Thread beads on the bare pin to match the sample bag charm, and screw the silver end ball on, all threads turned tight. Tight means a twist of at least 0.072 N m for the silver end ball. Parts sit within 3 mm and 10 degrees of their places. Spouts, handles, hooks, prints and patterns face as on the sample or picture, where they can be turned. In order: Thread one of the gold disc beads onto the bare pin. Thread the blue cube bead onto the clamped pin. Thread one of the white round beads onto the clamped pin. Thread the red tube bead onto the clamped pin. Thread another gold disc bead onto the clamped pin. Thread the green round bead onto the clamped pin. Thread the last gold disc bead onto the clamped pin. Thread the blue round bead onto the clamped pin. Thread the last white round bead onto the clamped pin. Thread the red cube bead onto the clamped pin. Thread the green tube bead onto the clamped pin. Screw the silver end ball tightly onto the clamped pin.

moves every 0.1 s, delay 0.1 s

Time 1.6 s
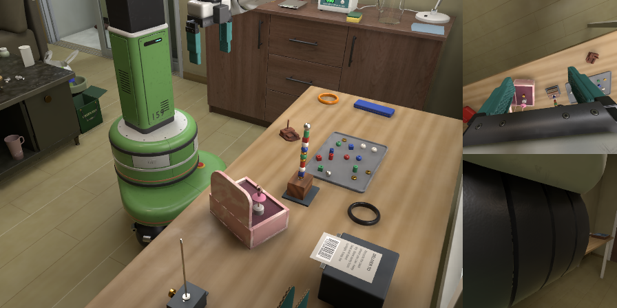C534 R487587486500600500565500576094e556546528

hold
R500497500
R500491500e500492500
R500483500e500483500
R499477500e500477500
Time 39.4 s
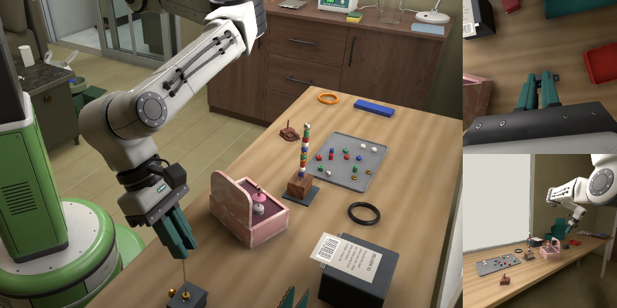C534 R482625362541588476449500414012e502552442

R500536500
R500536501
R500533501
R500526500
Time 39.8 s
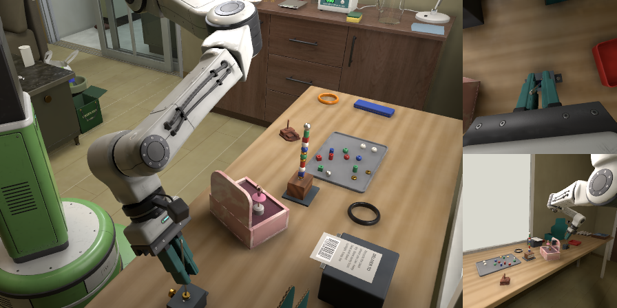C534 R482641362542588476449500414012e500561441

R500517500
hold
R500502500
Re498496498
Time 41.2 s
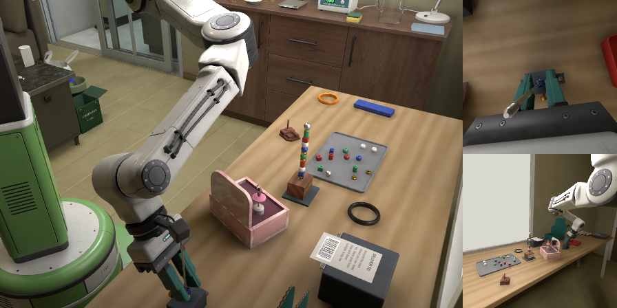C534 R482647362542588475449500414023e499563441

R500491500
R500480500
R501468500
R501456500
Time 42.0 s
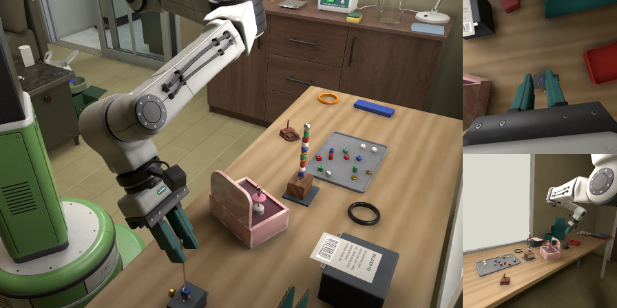C534 R482617362542587475449500414023e503546443

R518462517500498500500
R530475527500497500500
R537487534501496500500
R541495538500495500500e532489536
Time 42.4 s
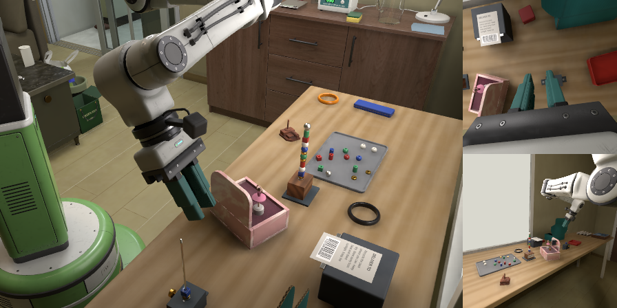C534 R495605375543588477453500412023e513538453

R542499539500495500500
R542501540500495500500
R542501539501495500500
R542502539501495500500e524495542
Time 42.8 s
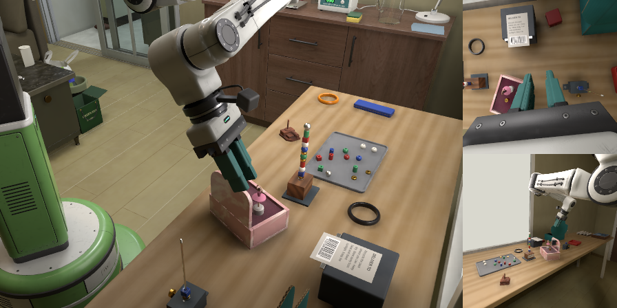C534 R511605389544587480459500409023e526536470

R542503539500495500500e521493543
R542504540500495500500
R541505540500495500500
R541506539500495500500
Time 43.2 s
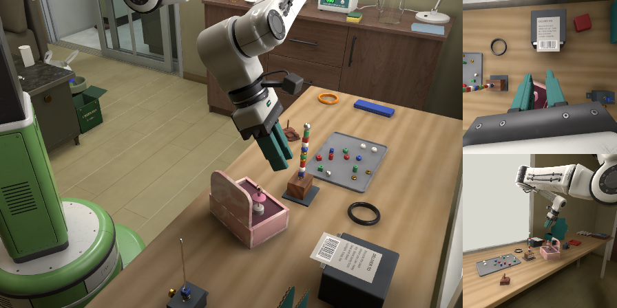C534 R528607406545587483465500406023e534534489

R541508539501495500500e511500541
R541509540501495500500e509500542
R540510539500496500500e507502541
R539513540500495500500e506505541
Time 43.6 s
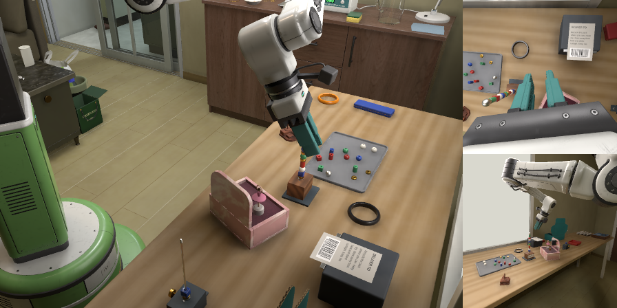C534 R546610422546588486472500404023e539535507

R539514540500495500500e504507540
R538515540500495500500e502507538
R538516540500496500500e500506537
R537516540500496500500
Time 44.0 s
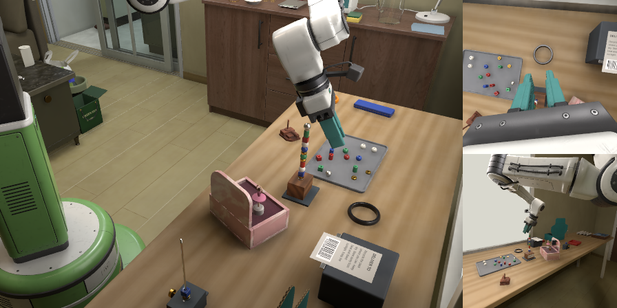C534 R562617439547588489478500402023e540538523

R536517541500495500500
R535518541500495499500
R535519541500495499500
R534520542500495500500e496511526
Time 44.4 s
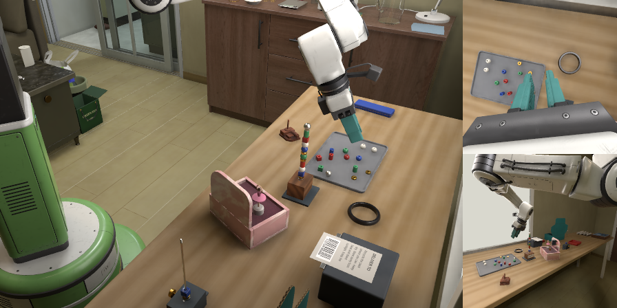C534 R577625456548587493485500401023e539543537

R534520542500495500500e495510525
R533519542500496500500e495510522
R533521542500496500500
R532521542500495500500
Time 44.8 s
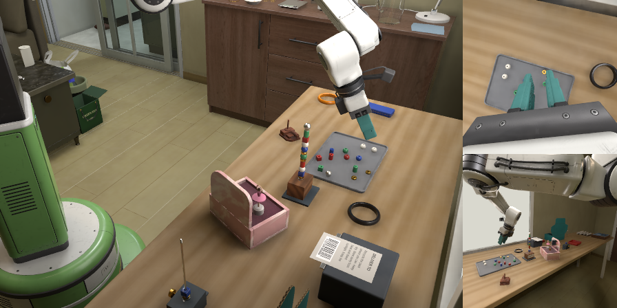C534 R593635476548588496493500400023e536548547

R532522541500495500500
R528524538500496500500
R523526532500497499500
R516524521500498499500
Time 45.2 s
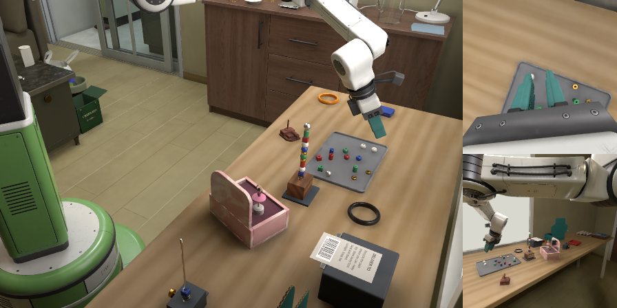C534 R603644490548588499498500400023e534556553

R508519510e500509499
R503512504e501504497
Re500502499
R500500500
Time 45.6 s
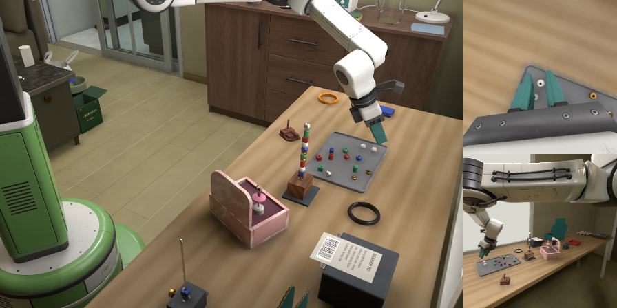C534 R605649493549587499499500400023e534559553

hold
hold
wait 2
R500503501
R500508501
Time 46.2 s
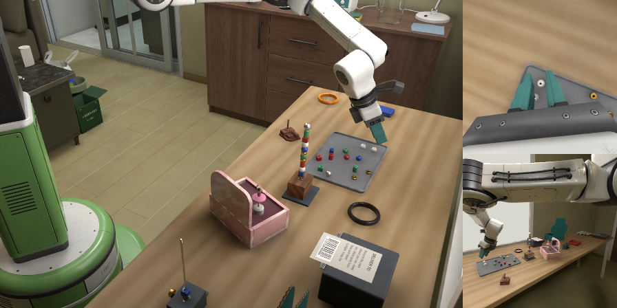C534 R605650493549587499499500400023e534560553

R499516502
R499519501
R500517501
R500512501
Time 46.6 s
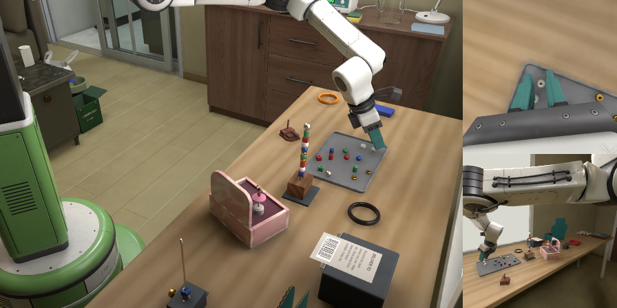C534 R605656493549587499499500400023e534565552

R500506500
hold
hold
R499499500500499500487
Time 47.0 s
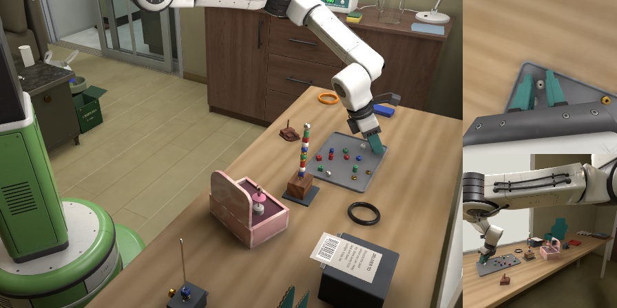C534 R605658493549587499499500400023e534566551

hold
R500499500
hold
hold
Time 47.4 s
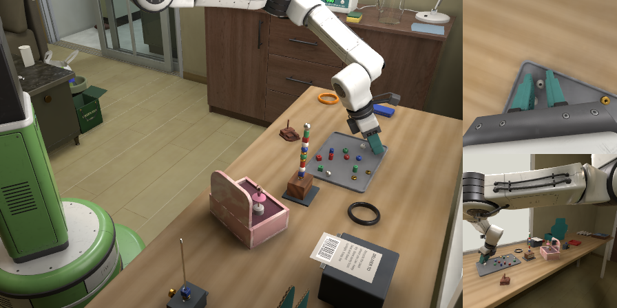C534 R605658493549587500499500400015e534566551

hold
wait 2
R500494500
R499486499
R497474497
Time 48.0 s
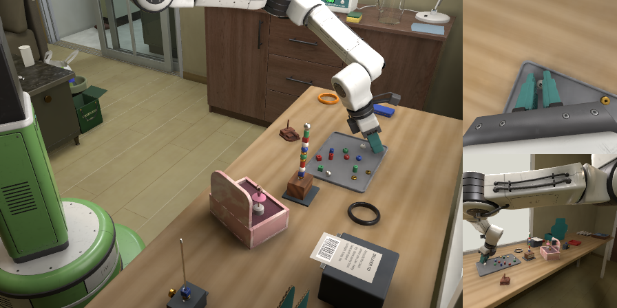C534 R605657493549587500499500400015e534564552

R494466492e502476501
R486463481e503473497
R478465469e505474490
R472469462e506477484
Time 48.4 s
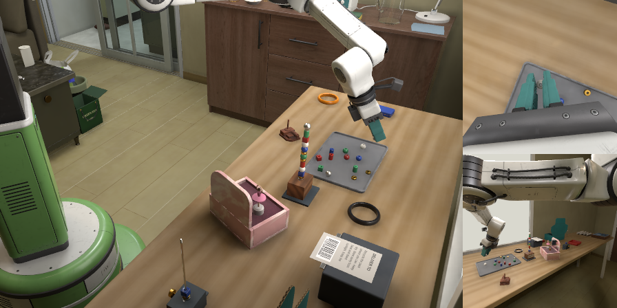C534 R600642486549587499499500400015e535554551

R470473460
R469476459
R469476459
R468477459e506484472
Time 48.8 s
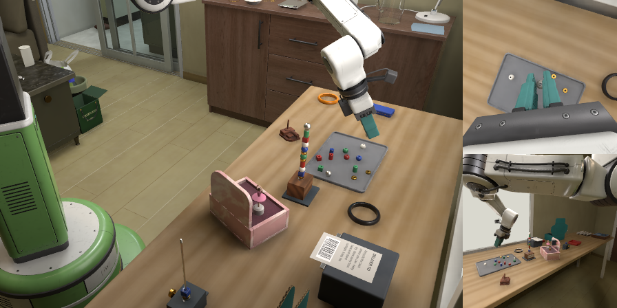C534 R588632471549587500499500400015e538547542

R467478460e505483471
R467478460
R466478460
R466479460
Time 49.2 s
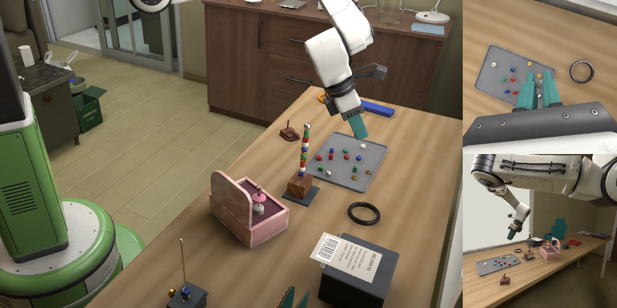C534 R575623454549587500499500400015e540541530

R465480460e501488462
R464480461
R463481461
R462483462
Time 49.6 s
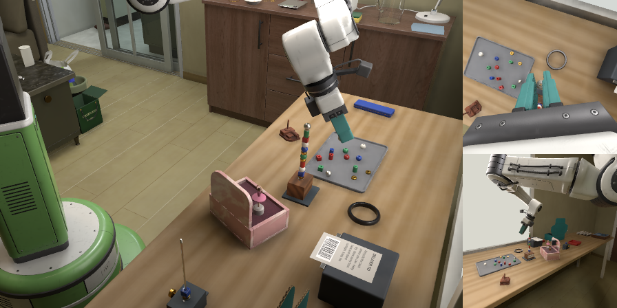C534 R560614438549587500499500400015e540537514

R461484462e494492457
R460485463
R459486462
R459489462
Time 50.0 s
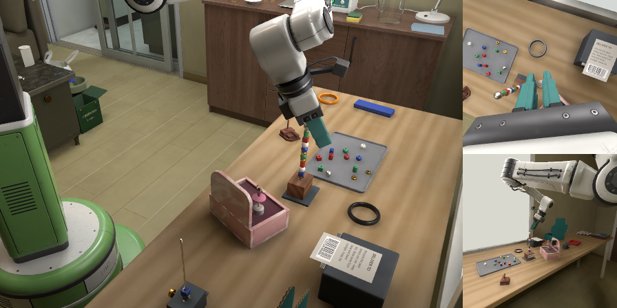C534 R541607420549587500499500400015e537535496

R459491462e485498454
R459492462e482497454
R459493462e480499455
R459494463e478503456
